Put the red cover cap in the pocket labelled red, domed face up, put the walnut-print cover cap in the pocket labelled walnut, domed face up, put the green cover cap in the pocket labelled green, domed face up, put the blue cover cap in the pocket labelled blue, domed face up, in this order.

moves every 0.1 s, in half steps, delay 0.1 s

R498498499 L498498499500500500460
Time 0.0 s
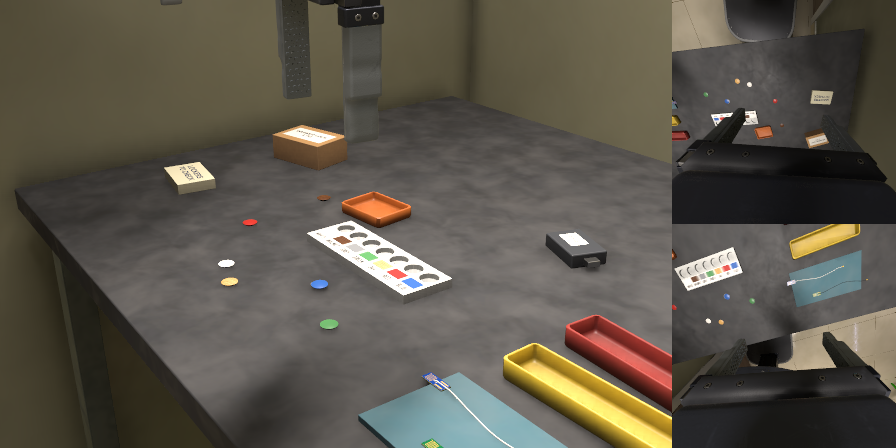C523 R498538393500600500538500407110e441467341 L453530479500600500462500593110e375465477

L503512499500500500460
L512534498500500500460
R498500499 L524566499
L534590501500500500460
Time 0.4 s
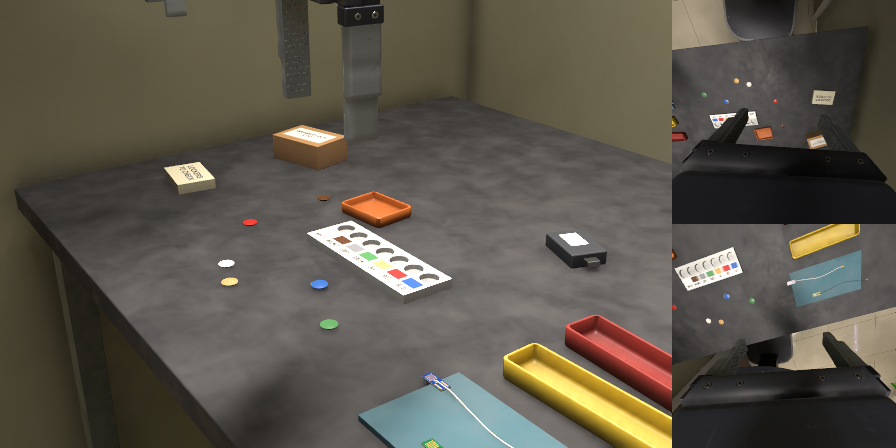C523 R498538393500600500538500407110e441467341 L455534478500600500462500593095e376465478

L539606500500500500460
L540608501501500498460
L539608500501500498471
L537608500
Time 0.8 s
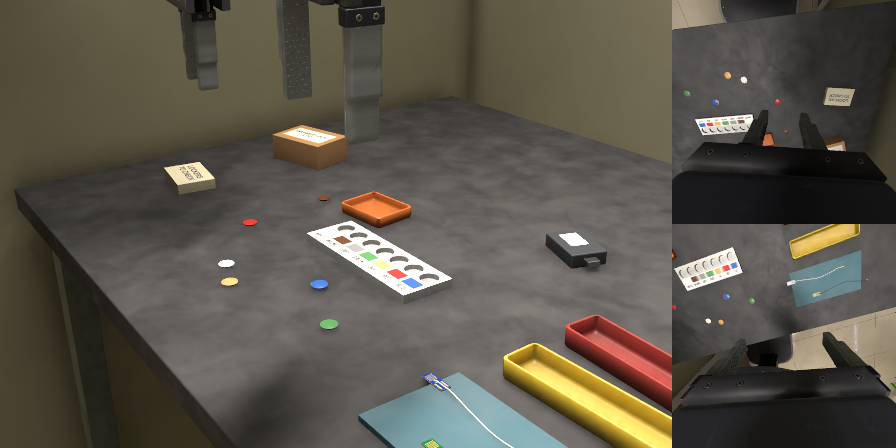C523 R498538393500600500538500407110e441467341 L464559479499600500463500593030e393468480

L534610501
L532612500
L526598500
L517582500
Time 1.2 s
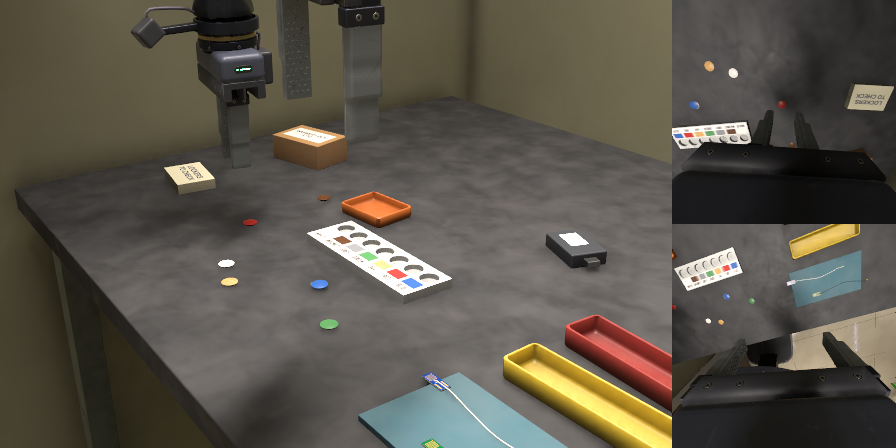C523 R498538393500600500538500407110e441467341 L471581479499600500463500593030e409475482

L508554501
L502530501
L500510500
hold
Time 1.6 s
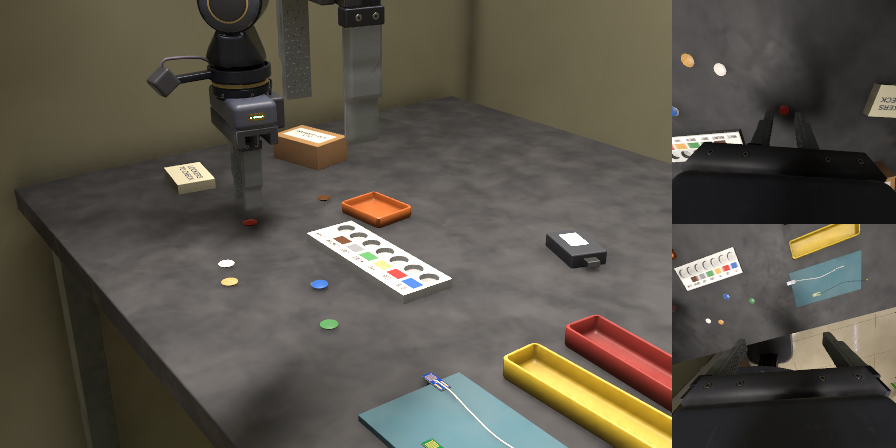C523 R498538393500600500538500407110e441467341 L472589479500600500462500593030e414479483

hold
hold
L498500499
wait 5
L498496499
hold
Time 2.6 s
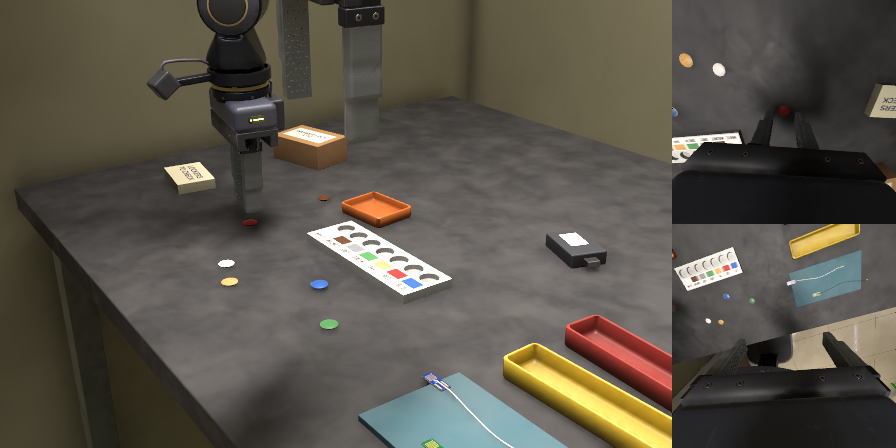C523 R498538393500600500538500407110e441467341 L472590479500600500462500593030e414479483

hold
hold
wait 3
L498516499
L496530499
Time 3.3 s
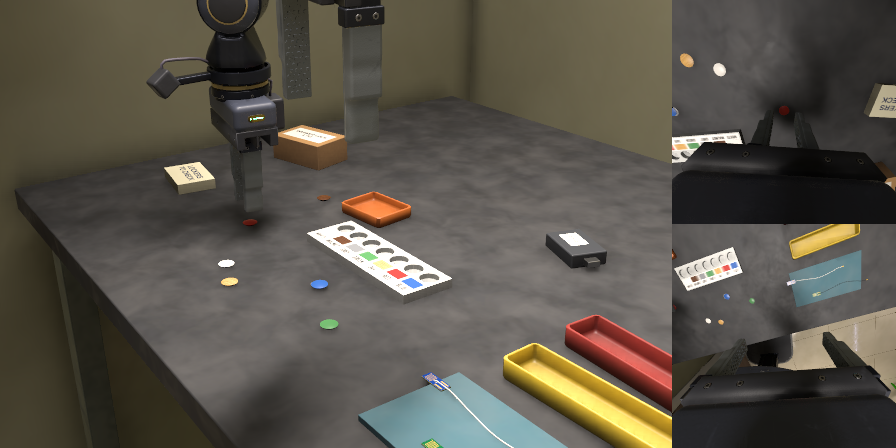C523 R498538393500600500538500407110e441467341 L472589479500600500462500593030e414479483

L496532499
L498522499
L499510502
L499504502
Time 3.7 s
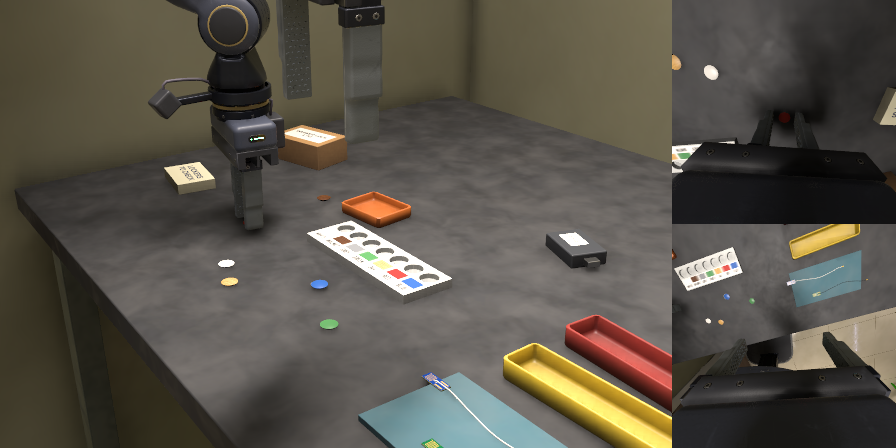C523 R498538393500600500538500407110e441467341 L472595479500600500462500593030e417481483

hold
hold
L498500499500500500483
hold
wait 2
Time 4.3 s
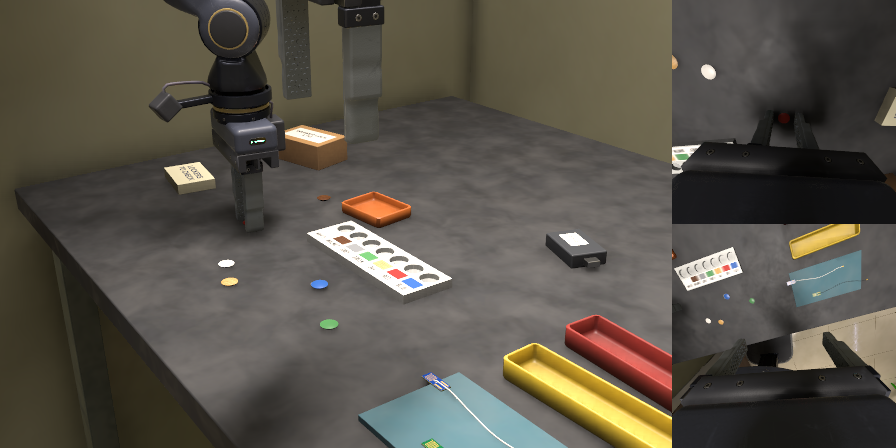C523 R498538393500600500538500407110e441467341 L472596479500600500462500593030e417481483

hold
hold
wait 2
L501488496
L509476488
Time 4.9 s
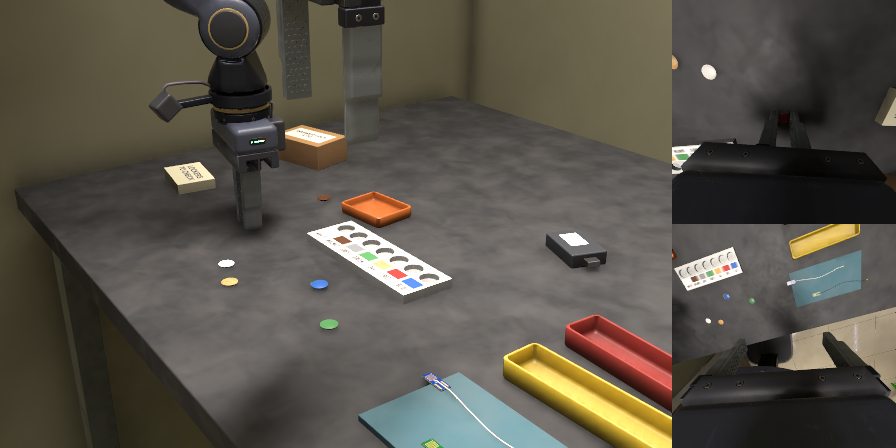C523 R498538393500600500538500407110e441467341 L472595479500600500462500593016e417481483

L525466469
L544466451
L558470435
L567480430
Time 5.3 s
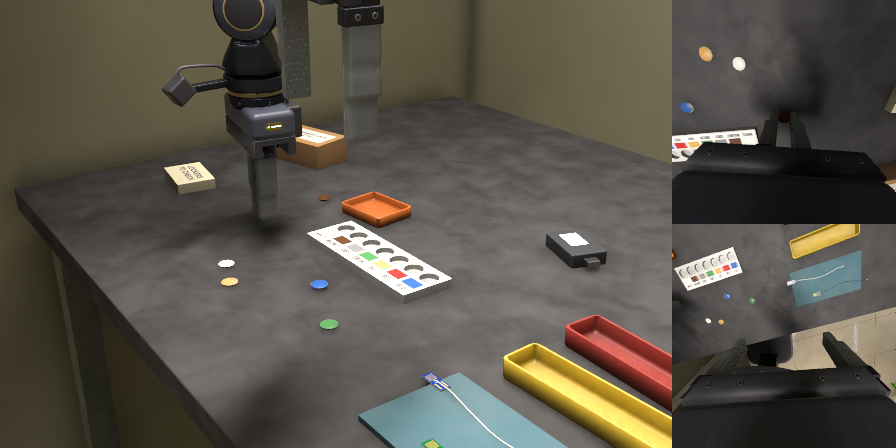C523 R498538393500600500538500407110e441467341 L481589470500600500462500593016e420481478

L570488429
L572492428
L575496427
L578500428
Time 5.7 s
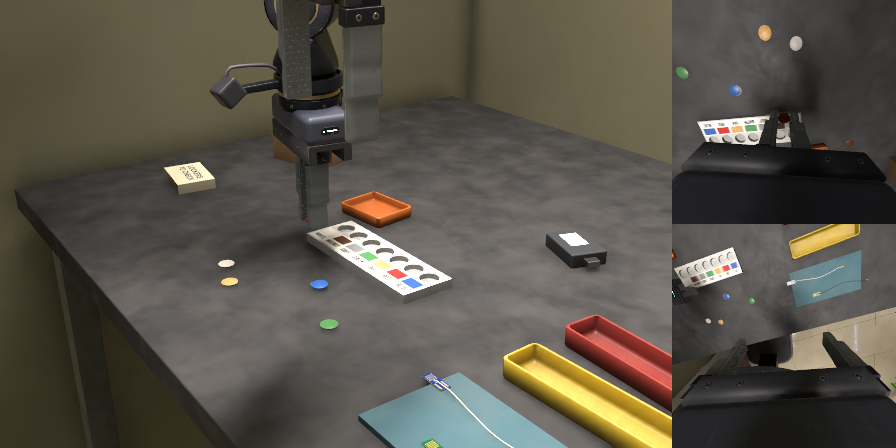C523 R498538393500600500538500407110e441467341 L496587455499600500462500593016e431487469

L579506433
L578510441
L569514457
L555516477
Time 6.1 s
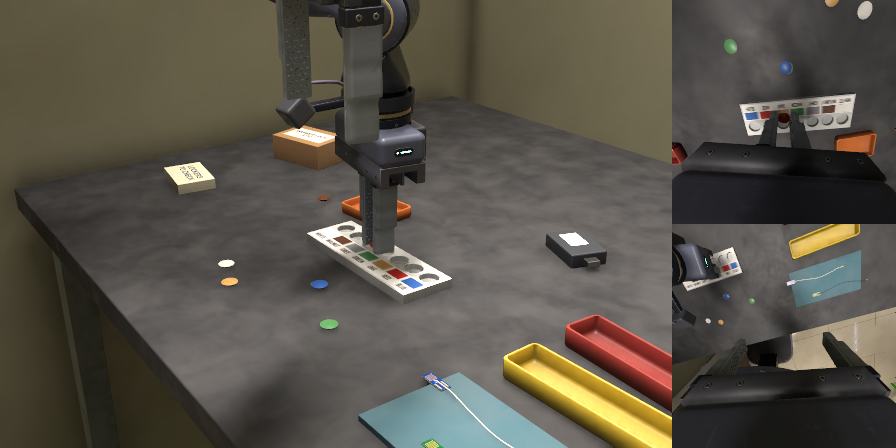C523 R498538392500600500538500407110e440467341 L512589443499600500463499593016e443498460

L533512492
L517508500
hold
hold
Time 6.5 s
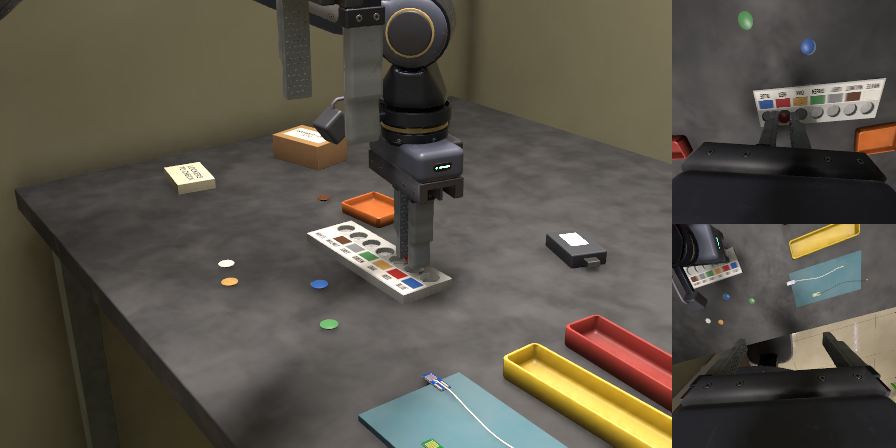C523 R498538393500600500538500407110e440467341 L517591442500600500462500593016e446503458

hold
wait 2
L499504502
L499508502
L499508502
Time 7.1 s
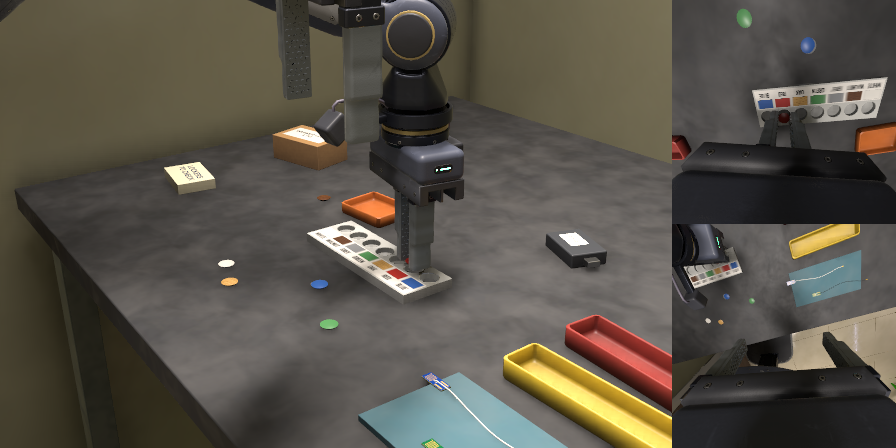C523 R498538393500600500538500407110e440467341 L517592442500600500463500593016e446504458

L497504501500500500514
hold
hold
hold
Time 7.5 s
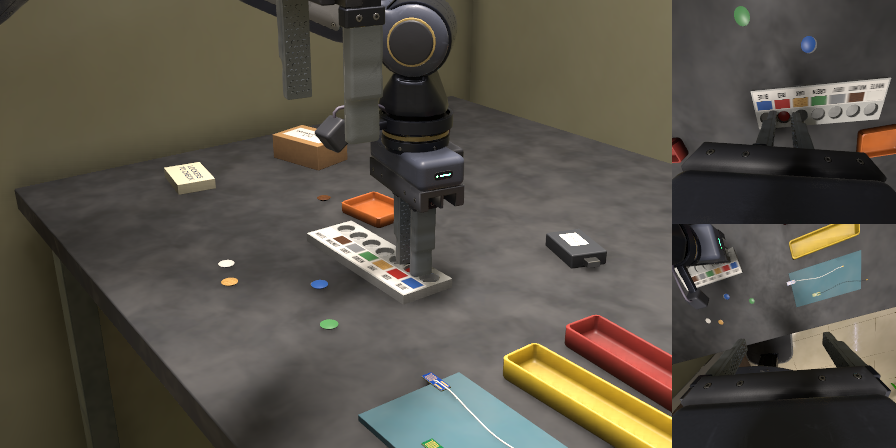C523 R498538393500600500538500407110e440467341 L517593442499600500463500593028e447504458

hold
hold
L495486507
L491476516
L482468540
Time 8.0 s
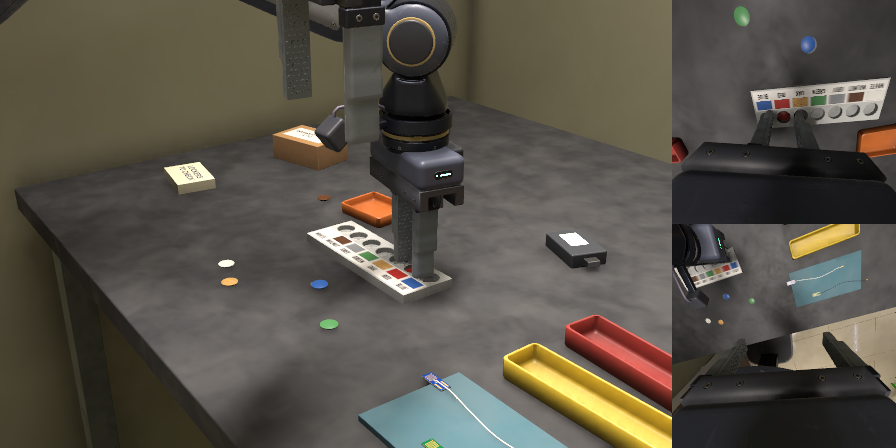C523 R498538393500600500538500407110e440467341 L517591443500600500463500593030e445503459

L471472562
L465478583
L459486591e465472561
L457492597
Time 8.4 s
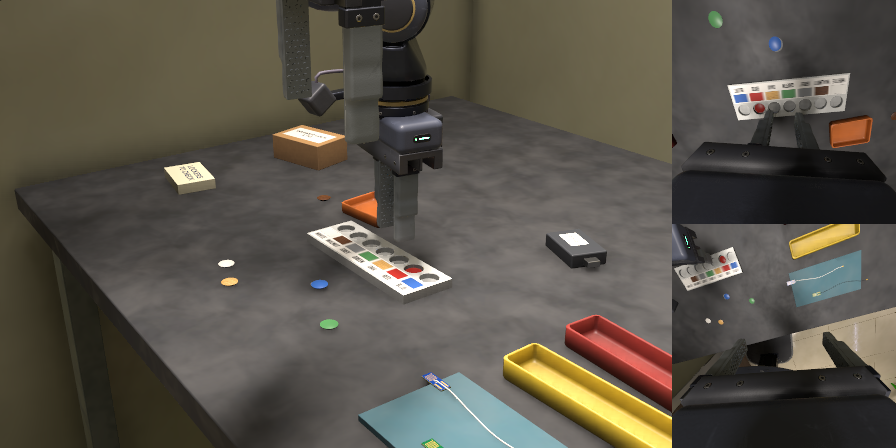C523 R498538393500600500538500407110e440467341 L512587454500600500463500593030e441497465

L458496595
L458500595
L458502595
L458508595
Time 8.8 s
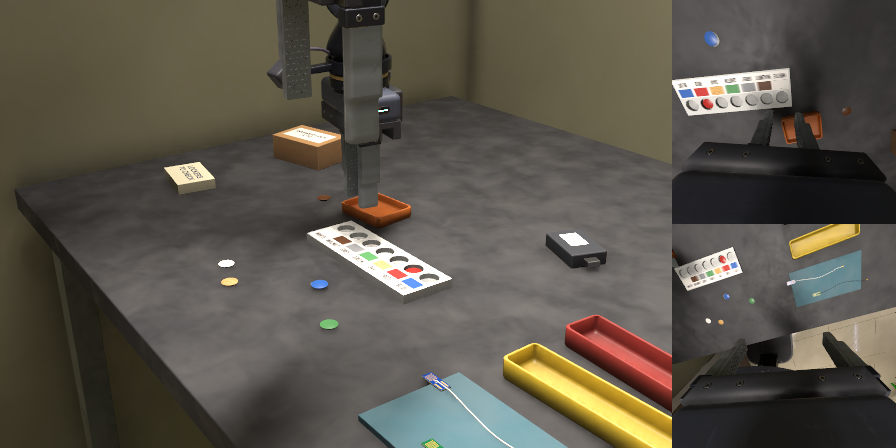C523 R498538393500600500538500407110e441467341 L503586476500600500463500593030e432492480

L458512593
L464514578
L472512558
L482512534
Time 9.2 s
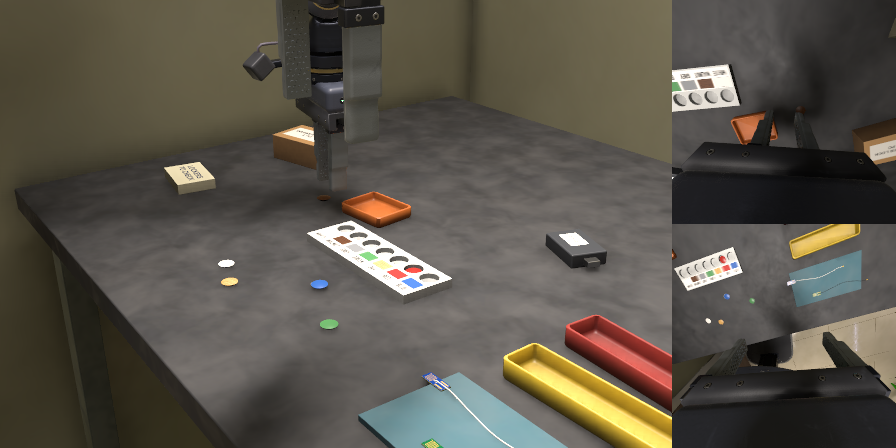C523 R498538393500600500538500407110e441467341 L496588492500600500462500593030e427492486

L491508516
L498504506
hold
hold
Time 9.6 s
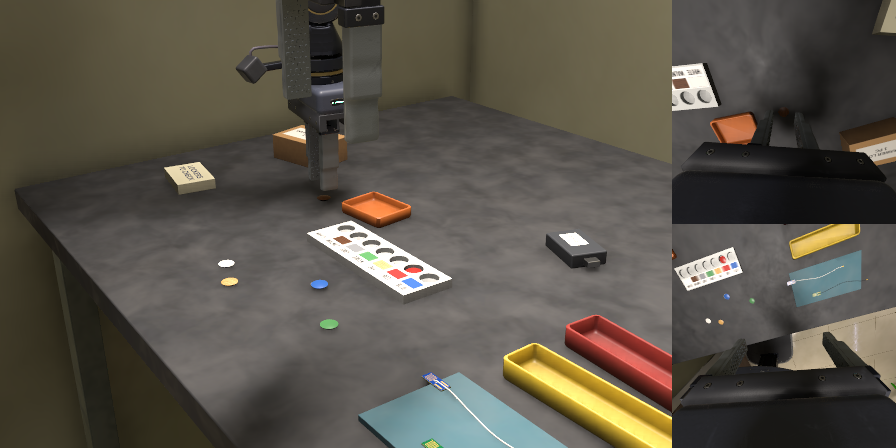C523 R498538393500600500538500407110e441467341 L494591497500600500463500593030e426492489

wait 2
L498512499
L498524499
L498526499
L498518499
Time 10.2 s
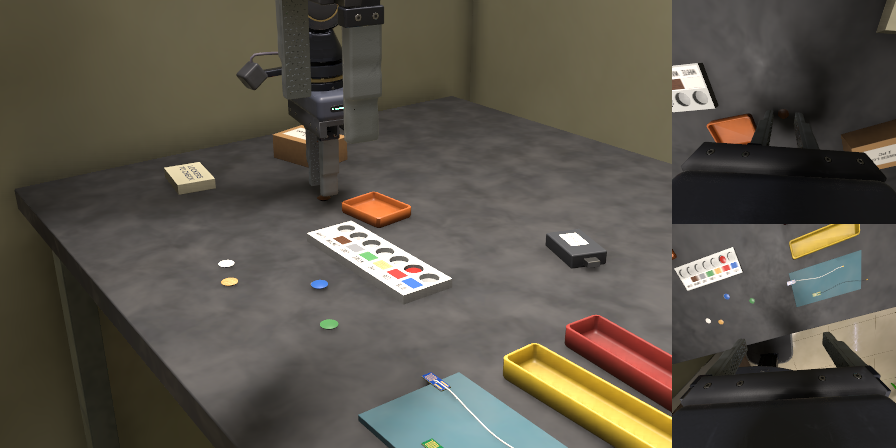C523 R498538393500600500538500407110e440467341 L494594497499600500462500593030e428494489

L498510499
hold
hold
L498502499500500500482
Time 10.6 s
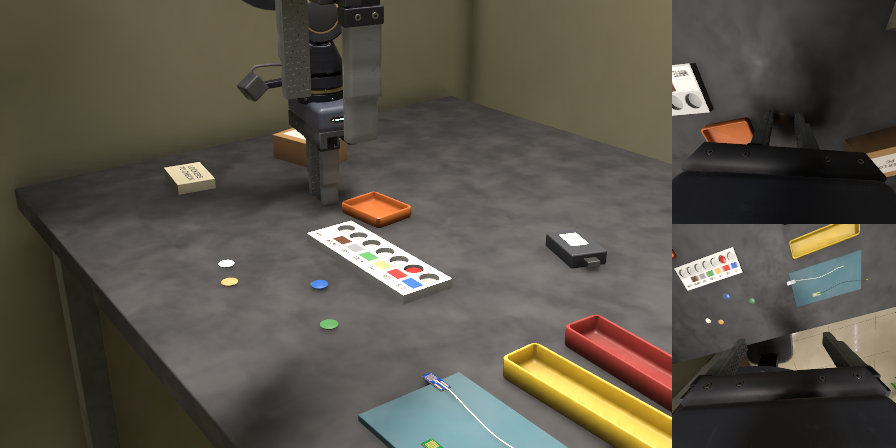C523 R498538393500600500538500407110e440466341 L494596497500600500462500593030e428495489

hold
hold
hold
hold
hold
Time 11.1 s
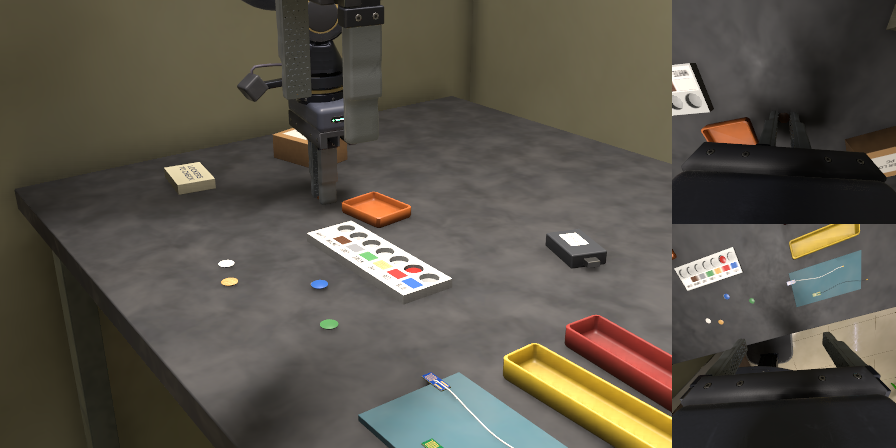C523 R498538393500600500538500407110e441467341 L494596497500600500462500593016e428495489

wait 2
L500490496
L504476489
L515462469
L522458444
L531468422
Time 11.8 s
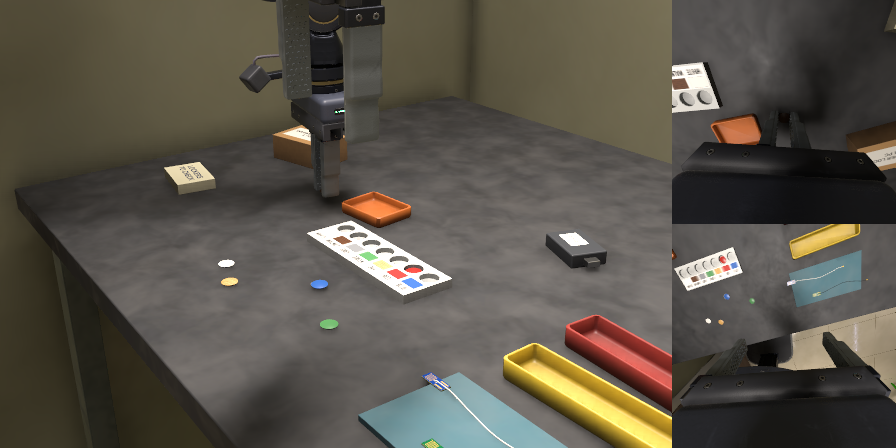C523 R498538393500600500538500407110e441467341 L495592495500600500462500593016e428493487

L534480410
L532496403
L528504403
L518514419
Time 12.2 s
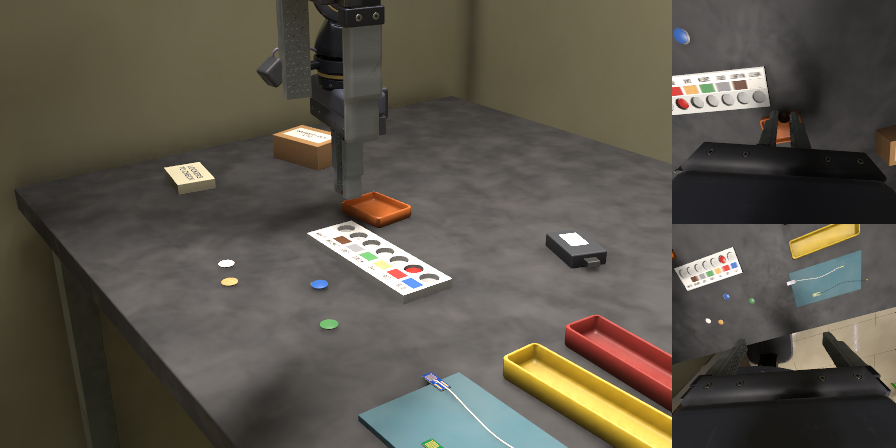C523 R498538393500600500538500407110e441467341 L503588474499600500462500593016e434493476

L505516439
L495514464
L493508484
L493504495
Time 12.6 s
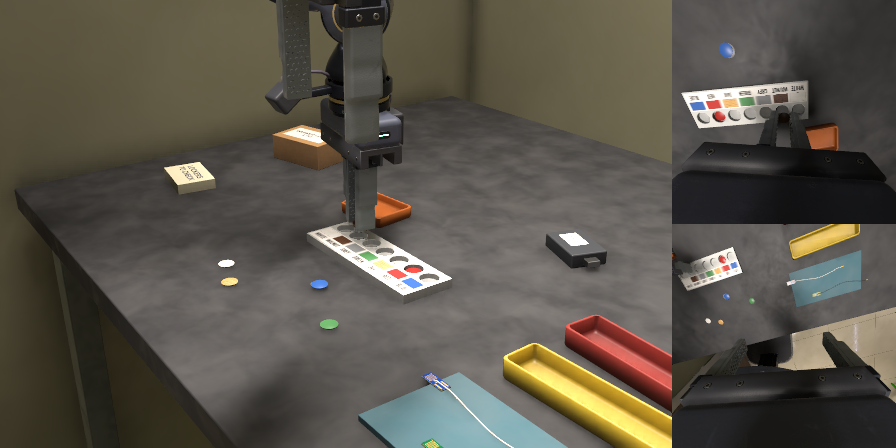C523 R498538393500600500538500407110e440467341 L504591463500600500462500593016e436493472

hold
hold
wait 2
L499506502
L497510501
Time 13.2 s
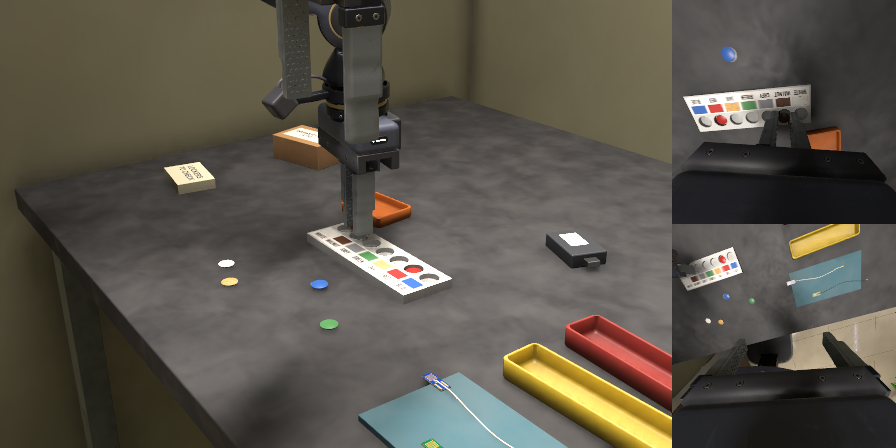C523 R498538393500600500538500407110e440467341 L504591463500600500462500593016e436494472

L497510501
L498504499501500498514
hold
L498498499500500500500
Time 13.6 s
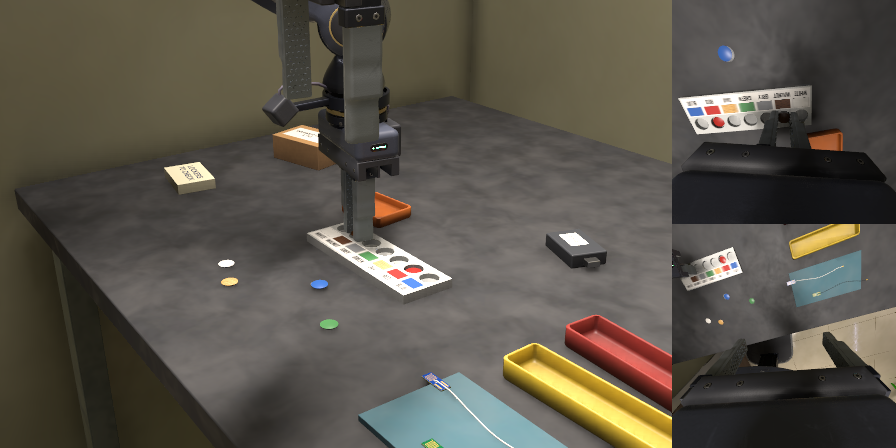C523 R498538393500600500538500407110e440467341 L504593463500600500463500593016e437494472

hold
hold
hold
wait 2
R496514511500492500460 L495484502e494496510
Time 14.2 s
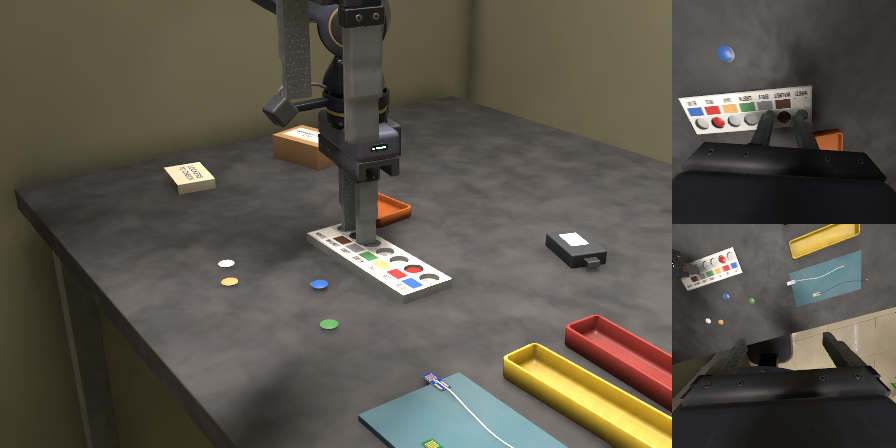C523 R498538393500600500538500407110e440467341 L504593463500600500462500593030e437494472

R496534522500484500460 L491468507e485486511
R497554535500476500460 L478450517e471472514
R496564542500470500500 L463442528
R494572547501464498460 L445438540
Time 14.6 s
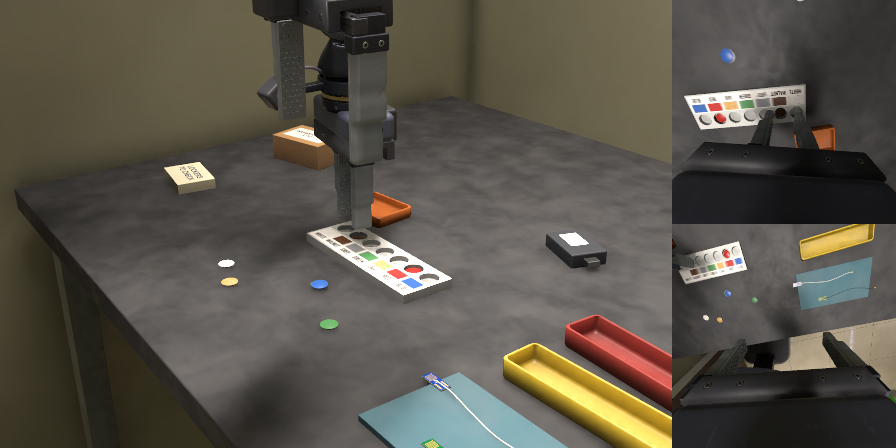C523 R498547398499600500549500413099e446468344 L501586465500600500462500593030e431489475

R494574547501462498460 L433444549
R495576545501464498460 L426450555
R495576543500464500460 L425454558
R494576541500464500500 L425458558
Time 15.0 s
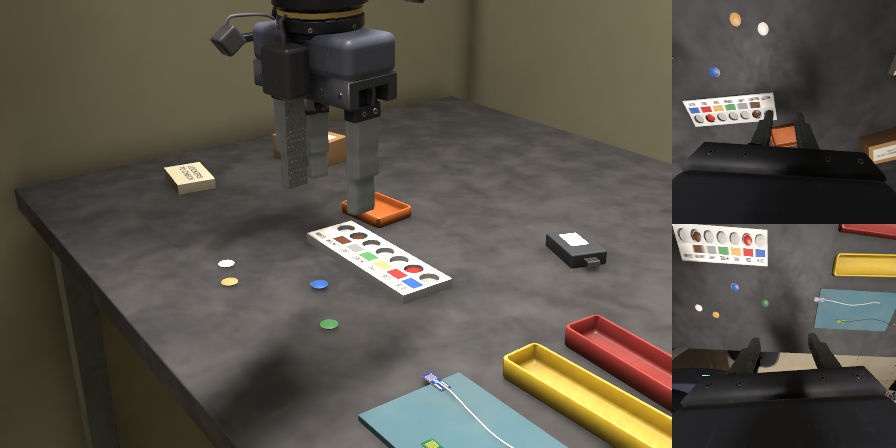C523 R497563407500600500570500429055e455472352 L488575476500600500462500593030e416479480

R495576539502464501500 L428462555
R496578537503464499500 L442470543
R496576533501466498500 L461478527
R497568525500466500500 L480486511
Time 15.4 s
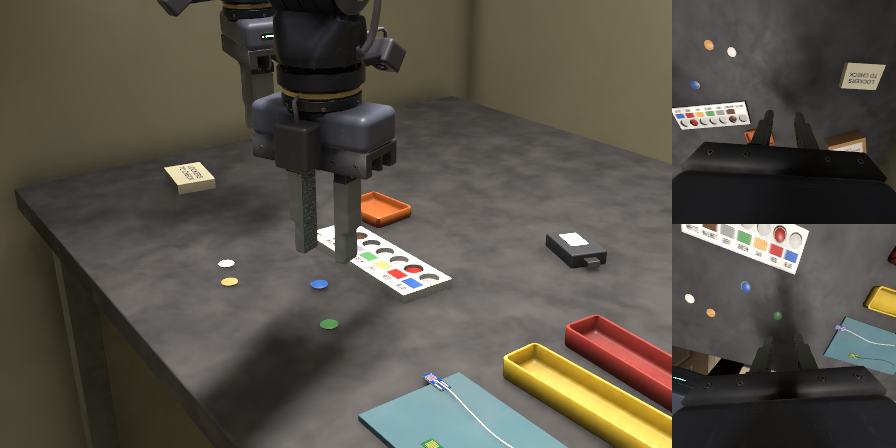C523 R496577415500600500585500447030e462477357 L476568485500600500462500593030e405474483

R498556516500466500500
R500534506501476498500
R497518501501486498500
hold
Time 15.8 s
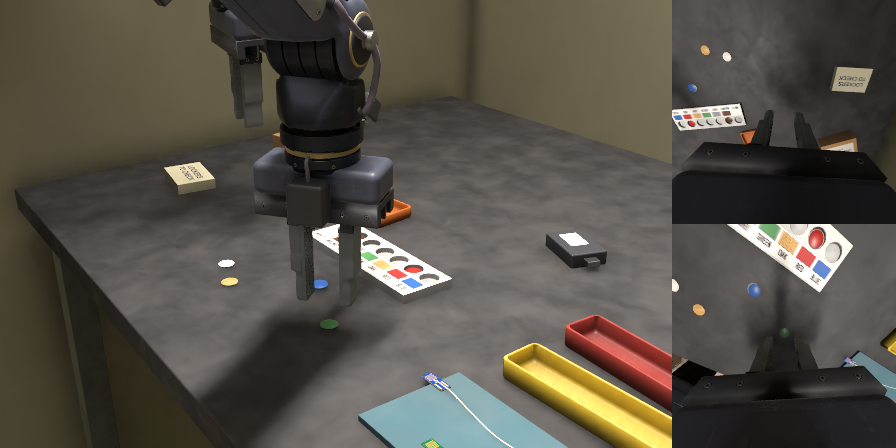C523 R496589419500600500595500468030e468483363 L473567487500600500462500593030e403473483

R498502499
hold
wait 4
R499496497
hold
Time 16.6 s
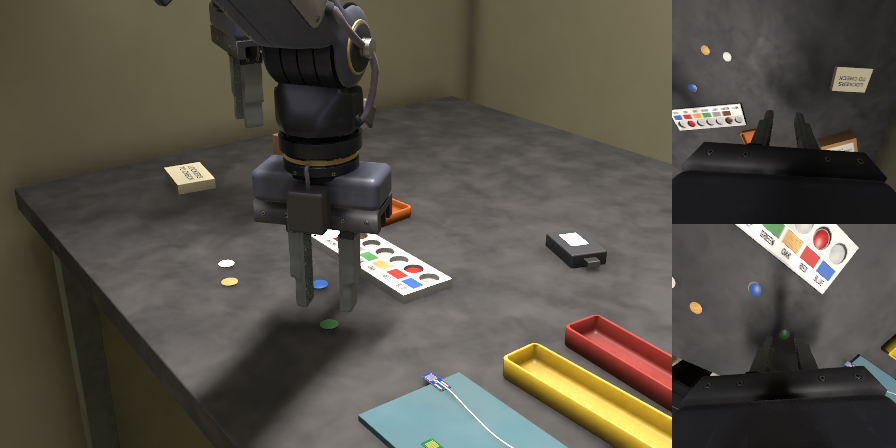C523 R496590419500600500595500469030e468483363 L473567487500600500462500593030e403473483

hold
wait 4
R499514502
R501530503
R500532500
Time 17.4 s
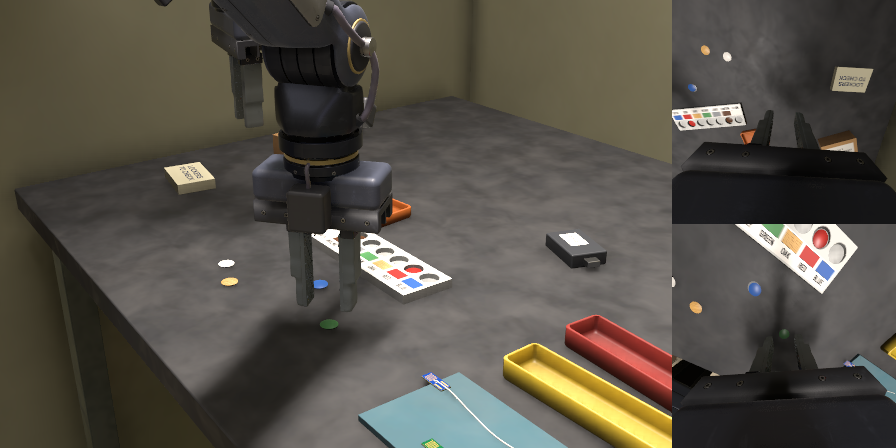C523 R496590419500600500595500469030e469483363 L473567487500600500462500593030e403473483

R501520498
R498510499
R498504499
hold
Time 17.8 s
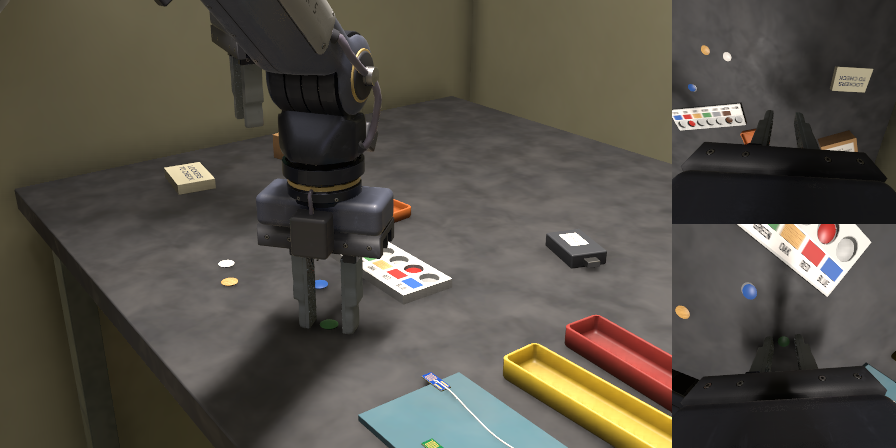C523 R496595419500600500595500469030e471485365 L473567487500600500462500593030e403473483

R498502499500500500483
hold
hold
hold
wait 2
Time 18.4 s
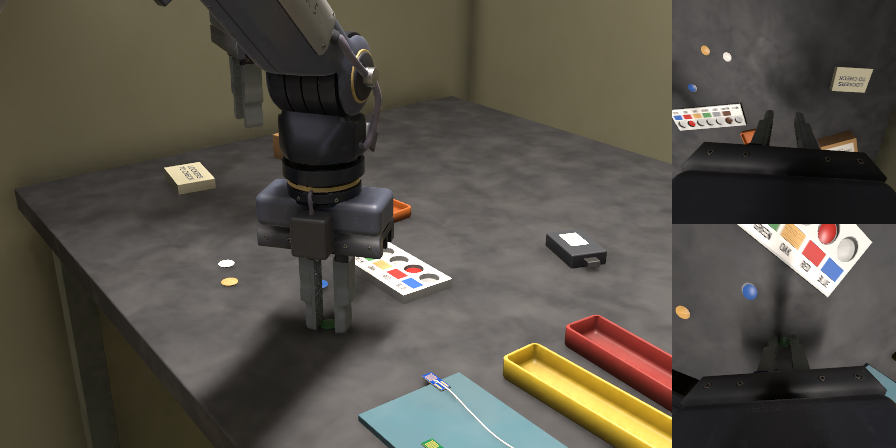C523 R496595419500600500595500469016e471486365 L473567487500600500462500593030e403473483

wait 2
R501488503
R504474510
R513462533
R523460556
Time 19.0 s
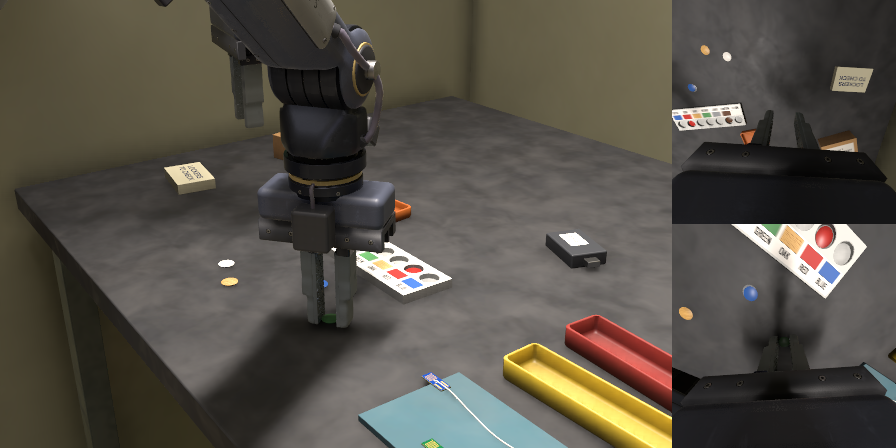C523 R497593420500600500595500469016e470485365 L473567487500600500462500593030e403473483

R531470579
R537482590
R539494595
R538502593
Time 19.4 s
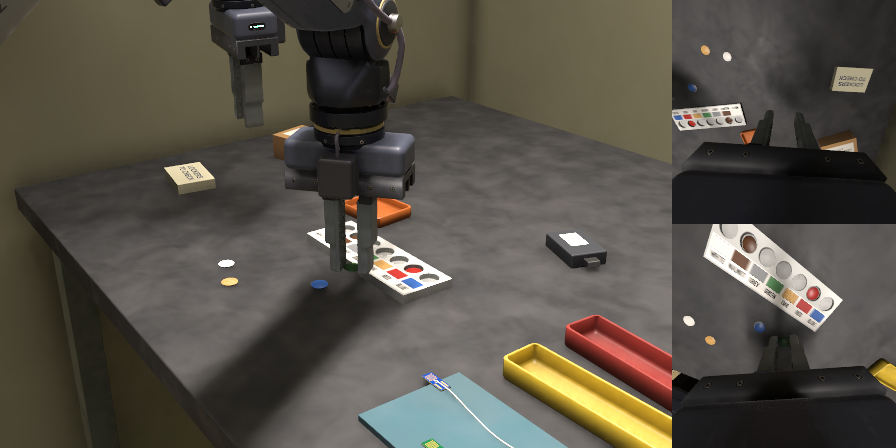C523 R503587435500600499595500469016e472489374 L473567487500600500462500593030e403473483

R530512577
R523516556
R515516532
R507512514
